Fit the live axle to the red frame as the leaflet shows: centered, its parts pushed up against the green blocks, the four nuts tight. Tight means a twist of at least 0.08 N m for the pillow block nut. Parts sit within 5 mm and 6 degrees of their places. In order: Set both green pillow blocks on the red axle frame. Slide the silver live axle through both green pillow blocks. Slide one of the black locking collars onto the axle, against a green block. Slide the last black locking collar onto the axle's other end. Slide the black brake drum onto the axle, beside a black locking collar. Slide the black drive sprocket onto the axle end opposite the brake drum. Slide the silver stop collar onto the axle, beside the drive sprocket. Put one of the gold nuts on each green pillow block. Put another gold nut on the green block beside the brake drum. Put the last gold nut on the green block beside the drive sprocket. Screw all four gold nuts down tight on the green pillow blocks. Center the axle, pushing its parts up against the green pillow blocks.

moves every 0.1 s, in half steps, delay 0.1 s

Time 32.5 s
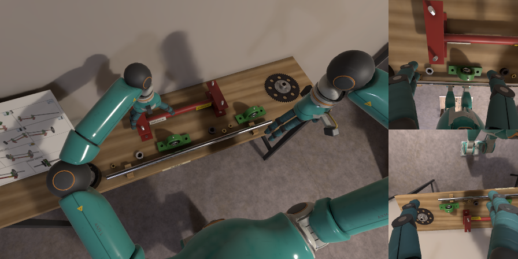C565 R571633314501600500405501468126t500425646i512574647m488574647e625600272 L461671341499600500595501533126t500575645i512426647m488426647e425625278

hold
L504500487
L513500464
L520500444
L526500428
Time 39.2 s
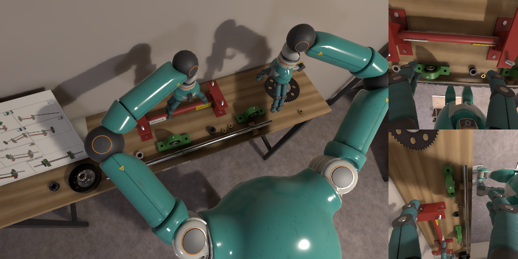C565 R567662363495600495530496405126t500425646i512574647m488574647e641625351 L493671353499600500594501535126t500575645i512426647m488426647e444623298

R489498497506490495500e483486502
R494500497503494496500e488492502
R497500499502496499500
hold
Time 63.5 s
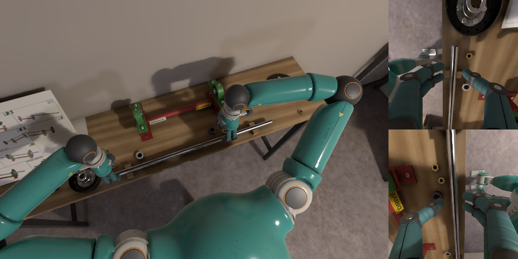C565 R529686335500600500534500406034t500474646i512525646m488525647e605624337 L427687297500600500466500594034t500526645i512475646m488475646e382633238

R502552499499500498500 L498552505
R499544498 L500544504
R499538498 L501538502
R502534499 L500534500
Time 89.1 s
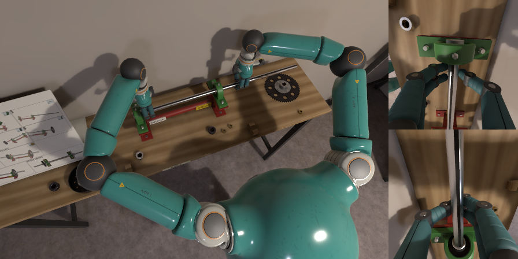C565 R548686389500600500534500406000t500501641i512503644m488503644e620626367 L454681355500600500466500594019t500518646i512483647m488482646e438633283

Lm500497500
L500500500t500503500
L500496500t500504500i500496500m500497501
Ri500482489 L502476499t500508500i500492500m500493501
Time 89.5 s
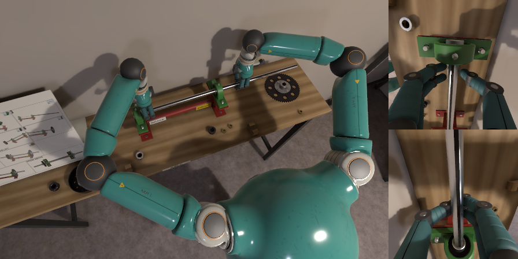C565 R548686389500600500534500406000t500501641i512503644m488503644e620626367 L454681355500600500466500594025t500522646i512479647m488480646e438633283

L499452498
L491432496
Ri500482490 L482424491m500497500e510474497
L474440489e507476492
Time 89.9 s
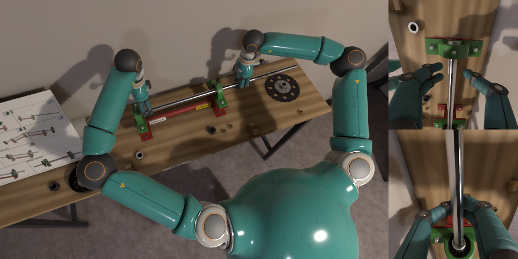C565 R548686389500600500534500406000t500501641i512503644m488503644e620626367 L453670354500600500466500594039t500529646i512472647m488473647e439630283

L468464487
L477486491
hold
hold
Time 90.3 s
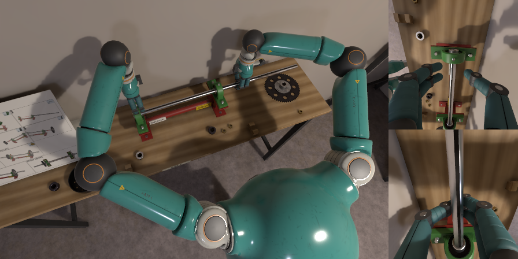C565 R548686389500600500534500406000t500501641i512503644m488503644e620626367 L448663353500600500466500594040t500529646i512472647m488472647e440627282

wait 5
L502500499
hold
hold
L500498500
L505500502t500495500i500505500m500505500
L525504509i500506500m500506500
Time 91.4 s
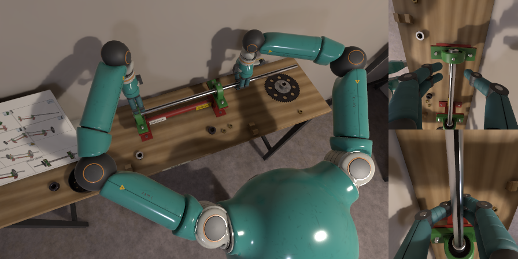C565 R548686389500600500534500406000t500501641i512503644m488503644e620626367 L449663353500600500466500594039t500528646i512472647m488473647e440627282

L550510517t500495500
L574522525t500492498i500506498m500506498
L582538527t500499500i500501500m500501500
L561554522
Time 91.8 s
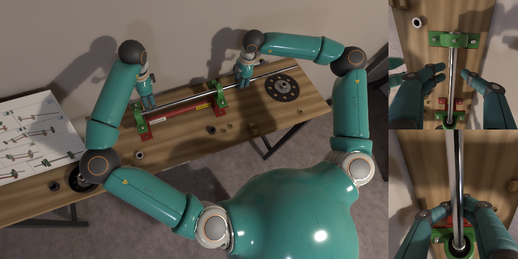C565 R548686389500600500534500406000t500501641i512503644m488503644e620626367 L460667357500600500466500594026t500522645i512479646m488479646e442627286

L532562510t500502501
L511556503
L503542501
L500524500
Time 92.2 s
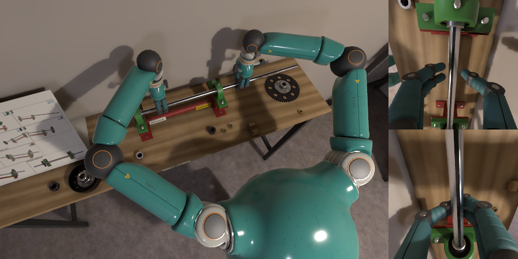C565 R548686389500600500534500406000t500501641i512503644m488503644e620626367 L467679359500600500466500594028t500523646i512478647m488478647e442631290

hold
hold
Lt500495500i500505500m500505500
Li500506500m500506500
Lt500494500
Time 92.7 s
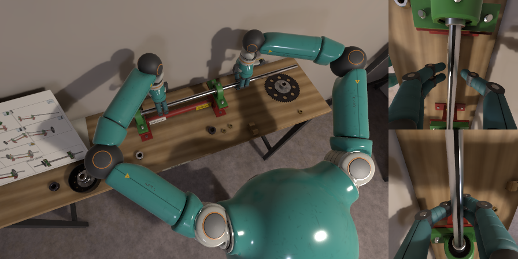C565 R548686389500600500534500406000t500501641i512503644m488503644e620626367 L467681360500600500466500594027t500522646i512478647m488478647e441632290

Lt500499500i500501500m500501500
Lt500493497i500506498m500506498
Lt500487494i500511496m500511496
Lt500483493i500514495m500514495
Lt500484493i500513495m500514495
Lt500483493i500514495m500514495
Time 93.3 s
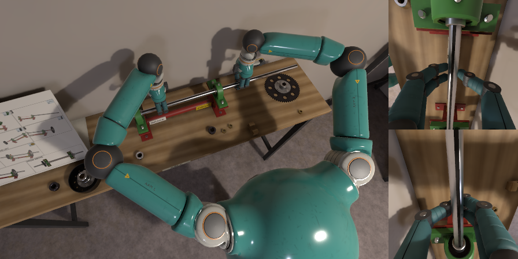C565 R548686389500600500534500406000t500501641i512503644m488503644e620626367 L467681360500600500466500594013t500515644i512484646m488484646e441632290

Lt500484493
Lt500485494i500513495
Lt500486494m500513495
Li500512495
R499494498 L499498498t500487495i500511496m500512496
R491492496 L493498495
R483492493 L484500490m500511496
R475492491 L476500488t500487495
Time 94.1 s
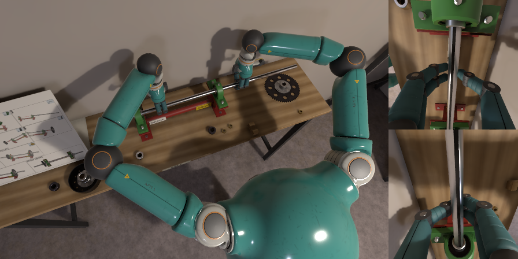C565 R547686389500600500534500406000t500501641i512503644m488503644e619626367 L466681359500600500466500594014t500515645i512484646m488484647e441632289

R469492489 L470500486t500488495i500510496e493496481
R467492488 L468500487m500510496
R468492487 L468500487t500489495
R474492489 L468500487i500509497
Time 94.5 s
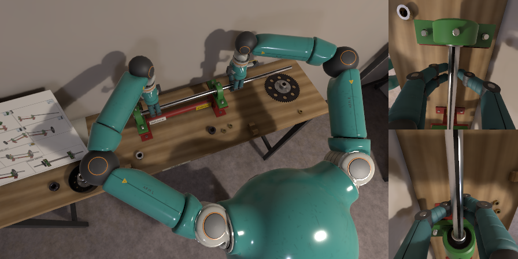C565 R541686387500600500534500406000t500501641i512503644m488503644e614626367 L460681357500600500466500594014t500515645i512484646m488485646e439632286

R480492492 L471498488t500491497i500507498m500507498
R491492496 L480498492t500497499i500502499m500502499
Lt500501500i500499500m500499500
Lt500502500i500498500m500498500
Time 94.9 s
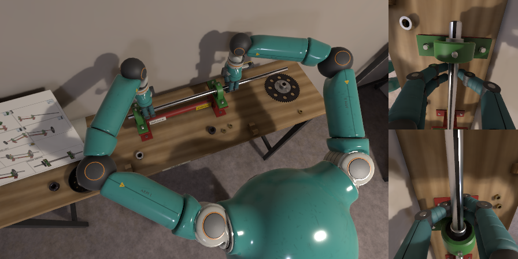C565 R537686385500600500534500406000t500501641i512503644m488503644e610626366 L455681355500600500466500594016t500516645i512483646m488484647e438632283

Lt500503500i500497500m500497500
Lt500503500i500497500m500497500
Lm500497500
L502500499t500502500
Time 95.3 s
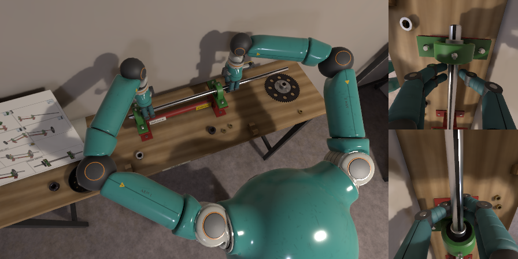C565 R537686386500600500534500406000t500501641i512503644m488503644e610626366 L455681355500600500466500594023t500520645i512480647m488480647e438632283

L502496499t500504500i500496500m500496500
L502476499t500509500i500492500m500492500
L499452498
L493432495
L483426493
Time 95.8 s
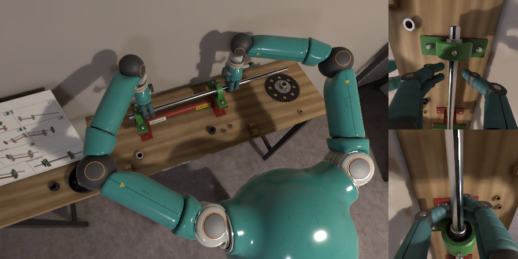C565 R537686386500600500534500406000t500501641i512503644m488503644e610626367 L454676355500600500466500594035t500527645i512474647m488474647e439631283

L474442489
L470466486
L479484491
hold
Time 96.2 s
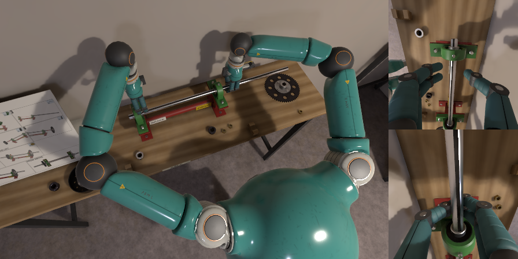C565 R537686386500600500534500406000t500501641i512503644m488503644e610626366 L450664353500600500466500594040t500529645i512472647m488472647e440628282

hold
hold
L499500498
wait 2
R499498498t500511493i500490495m500490495
Rt500499500i500499500m500499500
Rt500498500i500501500m500501500
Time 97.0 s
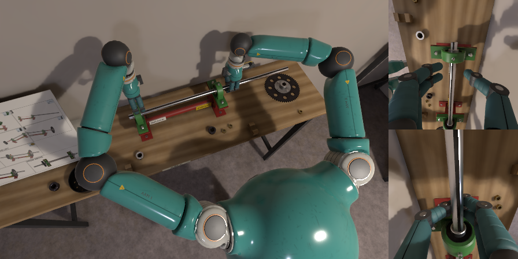C565 R537686386500600501534501406000t500500642i512503644m488503645e610626367 L449663353500600500466500594040t500529645i512472647m488472647e439628282

Rt500498500i500502500m500502500
Rt500498499i500503499m500503499
Rt500490501i500509500m500509500
Rt500481503i500516501m500516501
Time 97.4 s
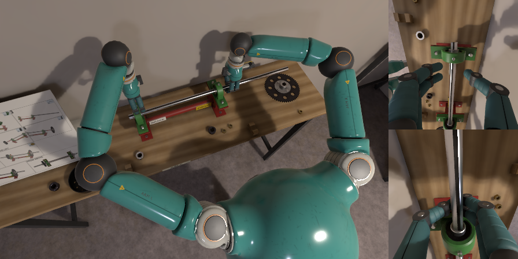C565 R537685385500600500534500406000t500497641i512506644m488506645e610626366 L449663352500600500466500594040t500529645i512472647m488472647e439628282

Rt500481503i500515502m500515501
Rt500487502m500511501
Rt500493501i500506501
hold
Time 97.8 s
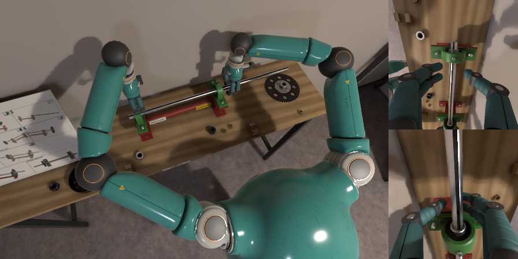C565 R537685385500600500534500406026t500478645i512521646m488522646e610626366 L449663352500600500466500594040t500529645i512472647m488472647e439628282

hold
R503486501t500499500m500501500
R505462502
R514436506i500501500
R528418510
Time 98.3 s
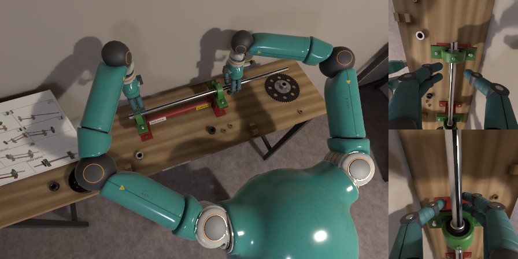C565 R538682386500600500534500406030t500476645i512523646m488523646e610625366 L449663352500600500466500594040t500529645i512472647m488472647e439628282

R550426519
R578458529
R598486537e577494496
R604498538
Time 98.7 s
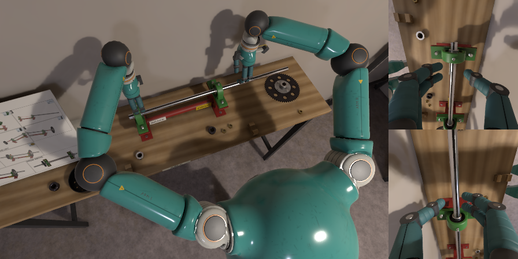C565 R551668391500600500534500406031t500476645i512524646m488523646e623620364 L448663352500600500466500594040t500529645i512472647m488472647e439628282

R603500537
R604502538
R604500538
R602500539
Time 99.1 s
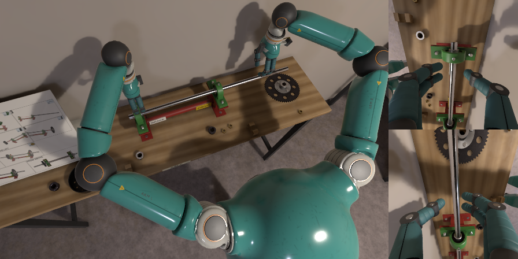C565 R570668398500600500534500406031t500476645i512524646m488523646e636622363 L449663352500600500466500594040t500529645i512472647m488472647e439628282

R603502537
R603502537
R598500537502500499500e548506479
R590500534
